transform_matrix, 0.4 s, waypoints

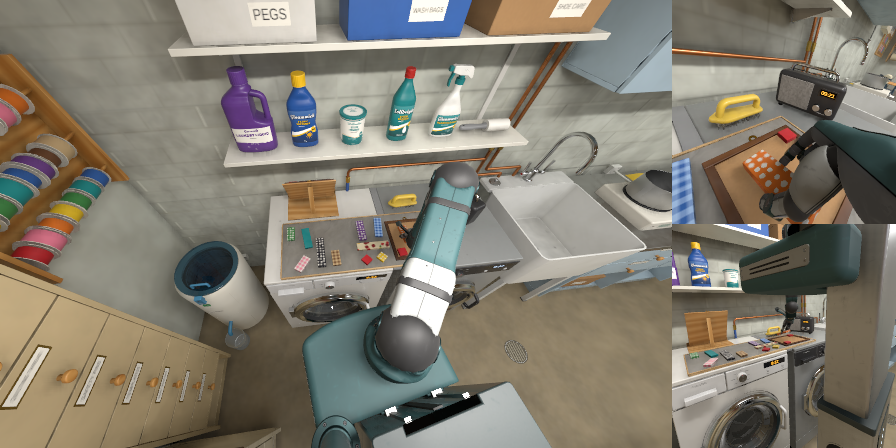R 503 -343 89, 47 13 -87, 27 -96 0, 28, tips 15 16 124, 15 73 125, 6 44 66. Base. Camera 12 152 958, 58 -17 -79, -28 -96 0
matrix: 0.838 0.273 0.473 0.503 0.239 -0.962 0.132 -0.343 0.491 0.003 -0.871 0.089; gripper: 0.028; thumb: 0.015 0.016 0.124; index: 0.015 0.073 0.125; middle: 0.006 0.044 0.066
base: 0.000 0.000 0.000

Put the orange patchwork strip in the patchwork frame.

matrix: 0.897 0.246 0.366 0.493 0.229 -0.969 0.092 -0.452 0.377 0.001 -0.926 0.082; gripper: 0.013; thumb: 0.015 0.021 0.124; index: 0.015 0.067 0.124
base: 0.000 0.000 -0.001
